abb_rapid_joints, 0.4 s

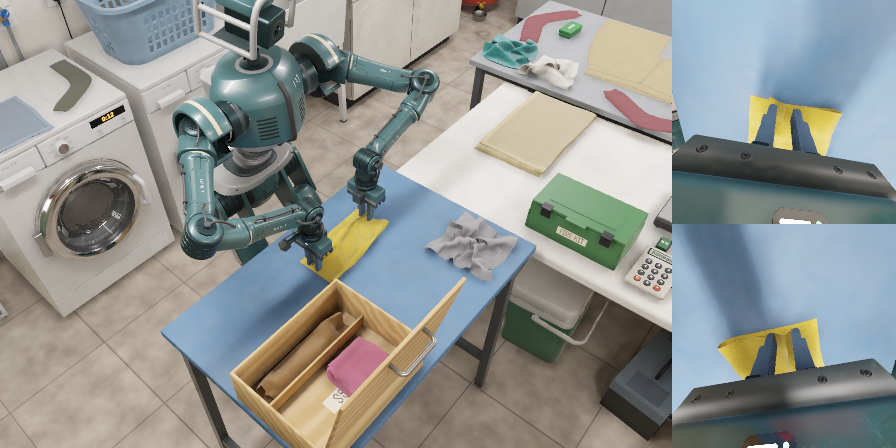R joints 78 42 -106 119 69 -73 -8, 347 -140 815, 0 1 -100, -100 1 0, 22. L joints 79 35 -108 120 69 -73 0, 332 103 816, 0 -1 -100, 100 1 0, 20. Torso joints 396. Base. Camera 1154 -869 2084, -49 50 -72, 74 67 -4
T_ROB_R: MoveAbsJ [77.7,41.8,-106.2,119.1,69.5,-73.4,-7.9], vmax, fine, tool0;
T_ROB_R: g_MoveTo 21.9;
T_ROB_L: MoveAbsJ [78.8,35.1,-107.9,119.8,69.2,-73.4,-0.5], vmax, fine, tool0;
T_ROB_L: g_MoveTo 20.4;
Set_torso [396.1];
Set_base [0.0,0.0,0.0];

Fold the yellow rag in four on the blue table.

T_ROB_R: MoveAbsJ [77.2,42.3,-106.6,121.0,68.3,-73.7,-6.3], vmax, fine, tool0;
T_ROB_R: g_MoveTo 40.6;
T_ROB_L: MoveAbsJ [78.4,35.3,-108.3,121.4,68.1,-73.7,1.1], vmax, fine, tool0;
T_ROB_L: g_MoveTo 35.1;
Set_base [0.0,-0.3,0.0];
